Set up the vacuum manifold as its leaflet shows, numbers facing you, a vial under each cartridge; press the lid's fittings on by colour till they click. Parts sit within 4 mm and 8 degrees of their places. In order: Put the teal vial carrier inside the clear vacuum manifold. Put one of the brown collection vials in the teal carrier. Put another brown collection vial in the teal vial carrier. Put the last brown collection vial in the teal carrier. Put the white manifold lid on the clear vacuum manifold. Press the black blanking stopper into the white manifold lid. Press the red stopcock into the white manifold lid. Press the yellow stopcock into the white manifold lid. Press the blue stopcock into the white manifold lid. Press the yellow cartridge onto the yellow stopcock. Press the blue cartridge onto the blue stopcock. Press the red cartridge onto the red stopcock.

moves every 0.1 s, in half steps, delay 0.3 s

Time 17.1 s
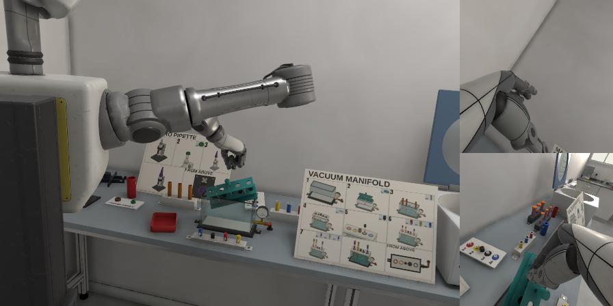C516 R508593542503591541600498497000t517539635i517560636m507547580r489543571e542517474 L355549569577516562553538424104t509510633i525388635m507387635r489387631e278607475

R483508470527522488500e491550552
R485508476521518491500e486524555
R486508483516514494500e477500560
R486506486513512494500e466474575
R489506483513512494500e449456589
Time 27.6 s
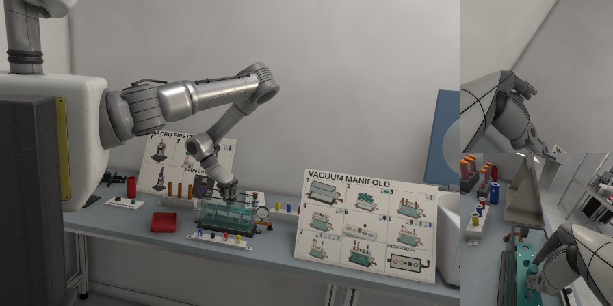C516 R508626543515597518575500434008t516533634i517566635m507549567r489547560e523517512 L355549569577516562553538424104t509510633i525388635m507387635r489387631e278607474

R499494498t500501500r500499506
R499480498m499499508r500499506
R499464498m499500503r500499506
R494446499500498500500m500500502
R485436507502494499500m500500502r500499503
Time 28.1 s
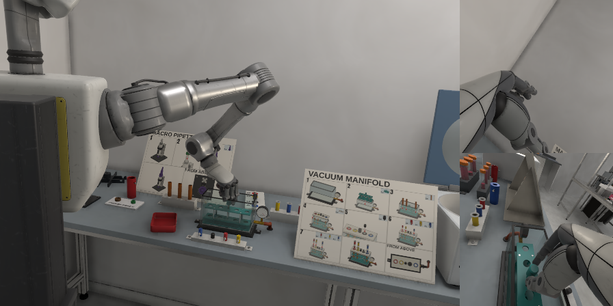C516 R508626543515597518575500434011t515531634i516570636m507548572r489545565e523517511 L355549569577516562553538424104t509510633i525388635m507387635r489387631e278607475

R459444529505488496500m500501504
R431464549506484495500
R414484563508480494500m500500502e433498573
R411496565509480492500m500500502
R413502564509478492500
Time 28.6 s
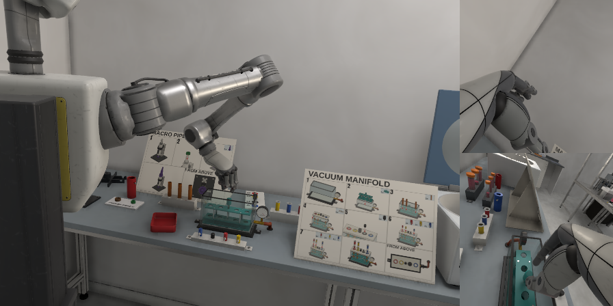C516 R503613547515597521579501439011t515531634i516570636m507548577r489543571e521511512 L355549569577516562553538424104t509510633i525388635m507387635r489387631e278607474

R414506563509478495500m500500502
R414512563509478495500m500499501
R416516561510480497500
R419520559510480497500
R425524557510480497500
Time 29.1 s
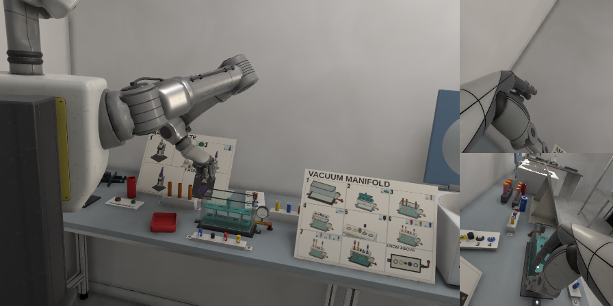C516 R481613565516594530589500454011t515531634i516570636m507548580r489543571e502514530 L355549569577516562553537424104t509510633i525388635m507387635r489387631e278607475

R434528549510480497500
R446532539509484498500
R465538524507488499500
R482540512504492499500
R494536502e478524511
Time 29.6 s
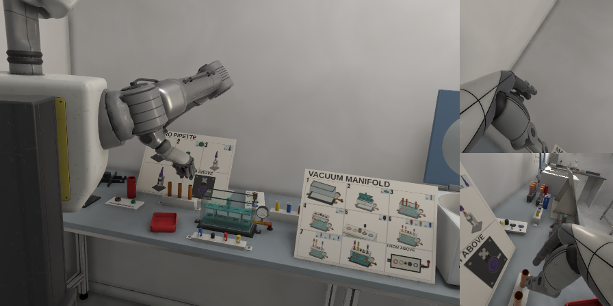C516 R462619580513591540595499470011t515531634i516570636m507547580r489543571e485521540 L354549569577516562553537424104t509510633i525388635m507387635r489387631e278607475

R502526499501498502500
R502514499
hold
hold
R500498497
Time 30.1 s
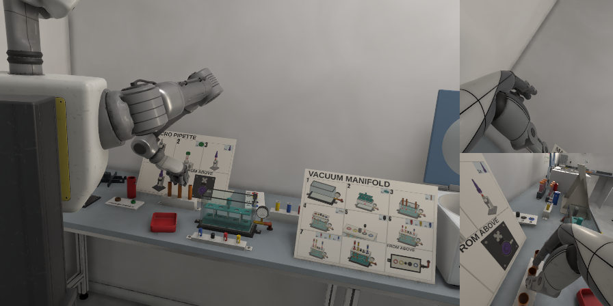C516 R458628583511590542597500474011t515531634i516570636m507547580r489543571e481526542 L354549569577516562553537424104t509510633i525388635m507387635r489387631e278607475

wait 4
R503498497
hold
hold
hold
Rt501503500i501496500
Rt501505500i501495500
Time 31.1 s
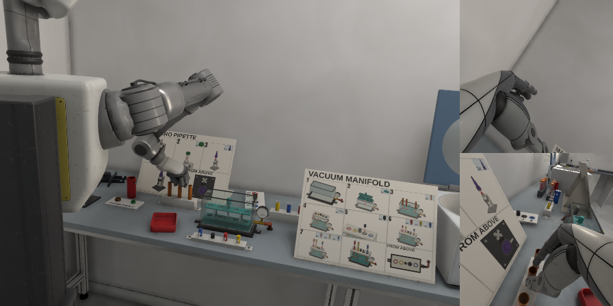C516 R458629582511590542597500475011t515531634i516570636m507547580r489543571e481526542 L354549569577516562553538424104t509510633i525388635m507387635r489387631e278607475

Ri501495500
Rt500504500i500495500
Rt500502500
Rt500503499i500496499m500500499r500500499
Rm500500497r500500498
Rt501506499i501495499r500500497
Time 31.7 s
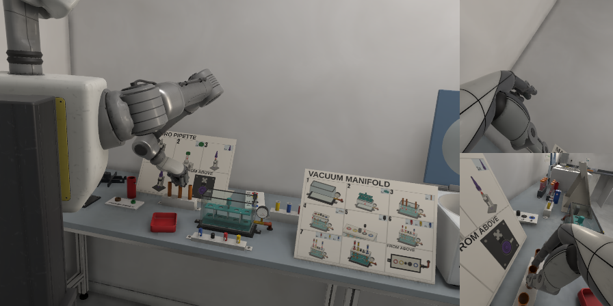C516 R458629582511590542597500475004t516535635i517565636m507547580r489543571e481526542 L354549569577516562553538424104t509510633i525388635m507387635r489387631e278607475

R500490497m500500497
R500476497m500500497r500501498
R499456498
R499436498500502500500
R505418493500510500500
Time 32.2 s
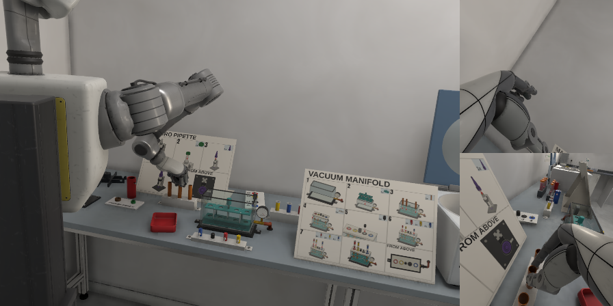C516 R458628582511590542597500474003t516536635i517564636m507547577r489543568e481524542 L354549569577516562553537424104t509510633i525388635m507387635r489387631e278607475

R516404485500520500500
R530402473500526500500
R544410459499528498500
R559426446499530498500
R570440437499530498500
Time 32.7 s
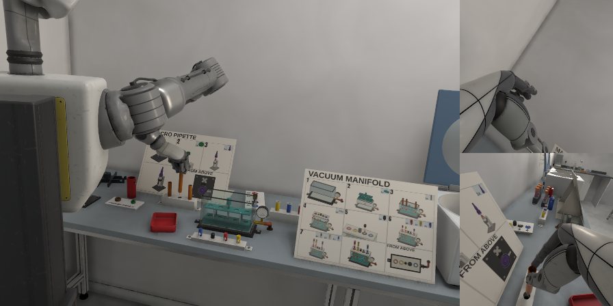C516 R460609581515590542594500466003t516536635i517564636m507547575r489544567e488512537 L354549569577516562553538424104t509510633i525388635m507387635r489387631e278607475

R575454433500530500500
R578468428500530500500
R581478426499530498500e561486448
R583488424499530498500e559490446
R581500426499530498500
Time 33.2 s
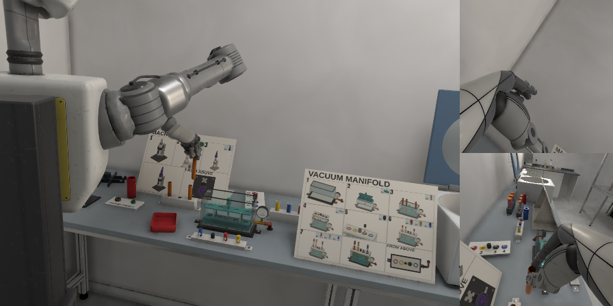C516 R476592566524590537583501444003t516536635i517564636m507547575r489544567e504503525 L354549569577516562553538424104t509510633i525388635m507387635r489387631e278607475

R579514430499530498500
R564532442499524498500
R539550463499518498500
R516560482499510498500
R505558493
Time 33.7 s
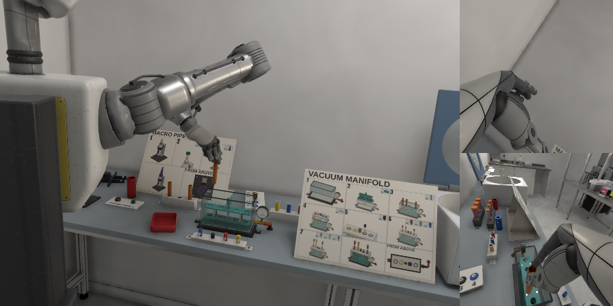C516 R497592548533590529566500425003t516536635i517564636m507547575r489544567e519504511 L355549569577516562553538424104t509510633i525388635m507387635r489387631e278607474

R499548496
R499534496
R499520496
R499508498
R499502498
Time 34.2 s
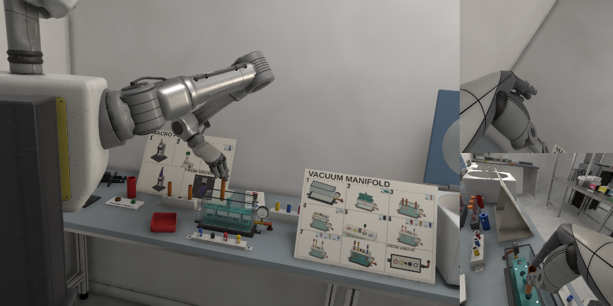C516 R501606545535590527561499421003t516536635i517564636m507547575r489544567e518511515 L355549569577516562553537424104t509510633i525388635m507387635r489387631e278607475

hold
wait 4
R496498498
hold
hold
hold
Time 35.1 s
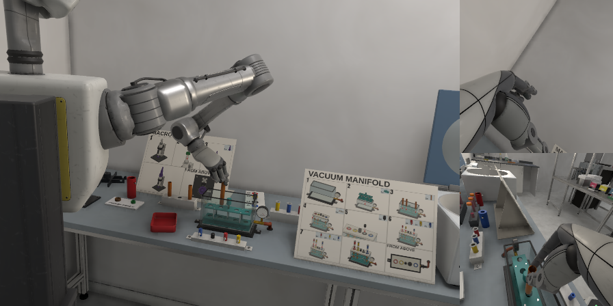C516 R501609545535590527562500421003t516536635i517564636m507547575r489544567e518512515 L355549569577516562553538424104t509510633i525388635m507387635r489387631e278607475

R497504497499500498500
R495508497497500497500
R495512497497500497500
R496512498
R499514498e487506513
